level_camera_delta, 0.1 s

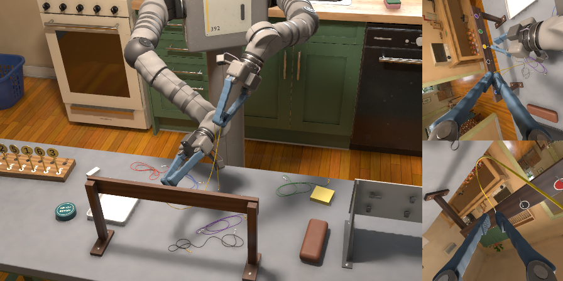R -165 947 1090, -52 18 -84, 69 -49 -53, 13. L -19 800 1158, -51 66 -54, 52 74 42, 0. Camera 1965, -3 60 80, 100 5 0

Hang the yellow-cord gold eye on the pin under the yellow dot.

R500483540496499486500 L500500500
